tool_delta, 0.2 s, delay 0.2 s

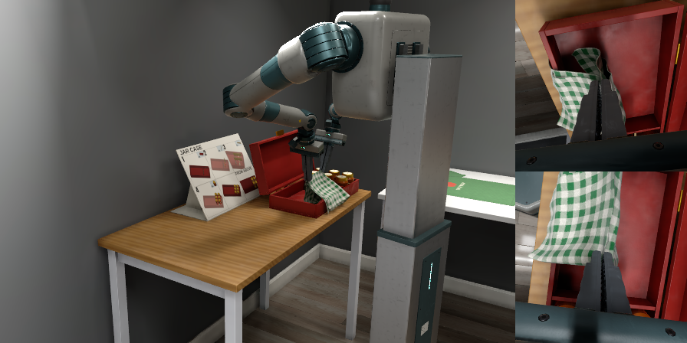R 288 557 2068, -21 95 -21, -84 -7 53, 2. L 212 557 1946, 11 96 27, -84 -6 54, 3. Base. Camera 700, 0 26 96, 100 -1 0

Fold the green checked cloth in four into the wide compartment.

R477564571494499499498 L522565571494500501499 B500500500
